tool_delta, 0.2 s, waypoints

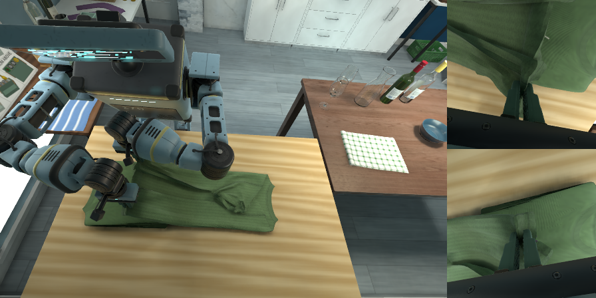R -269 725 202, 1 100 -8, -100 1 2, 8. L -267 726 384, 1 100 1, -100 0 3, 7. Base. Camera 890, 7 85 52, 100 -9 0

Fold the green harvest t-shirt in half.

R499530520500503500499 L501530520499500500498 B500500500
